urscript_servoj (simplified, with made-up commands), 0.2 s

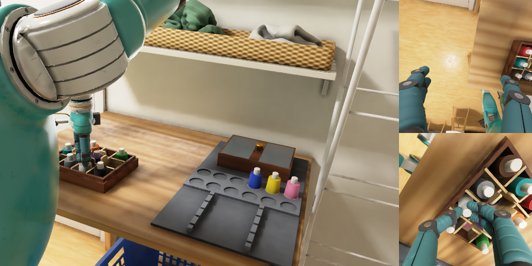R joints 120 28 -118 109 93 -45 60, 372 -4 68, 4 1 -100, 76 64 4, 7, tips 0 -13 145, 12 10 145, -12 12 146. L joints 118 86 -110 110 -75 71 -48, 441 327 209, 0 0 -100, 0 -100 0, 126, tips 0 75 145, 12 -74 147, -12 -74 147. Torso joints 459. Base. Camera -318 -494 498, 90 22 -38, 27 -96 8
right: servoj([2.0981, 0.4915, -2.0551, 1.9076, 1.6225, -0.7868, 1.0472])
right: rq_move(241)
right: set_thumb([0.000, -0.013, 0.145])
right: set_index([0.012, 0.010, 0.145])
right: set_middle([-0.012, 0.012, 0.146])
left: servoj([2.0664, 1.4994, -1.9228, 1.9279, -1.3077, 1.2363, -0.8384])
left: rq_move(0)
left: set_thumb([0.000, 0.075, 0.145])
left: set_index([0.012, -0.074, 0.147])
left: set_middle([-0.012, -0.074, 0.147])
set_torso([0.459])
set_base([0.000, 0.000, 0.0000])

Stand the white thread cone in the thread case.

right: rq_move(240)
right: set_thumb([0.000, -0.014, 0.145])
right: set_index([0.012, 0.011, 0.145])
right: set_middle([-0.012, 0.013, 0.146])
